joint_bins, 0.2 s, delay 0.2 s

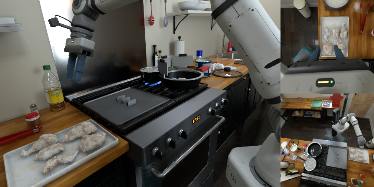R joints 29 28 72 23 74 -79, 649 -226 1205, 29 28 -92, 70 -71 1, 47. Torso joints 536. Base. Camera 434 325 1331, 0 -94 -35, -100 3 -7

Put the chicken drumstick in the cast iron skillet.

128 126 131 128 127 127 108 128 135 129 124
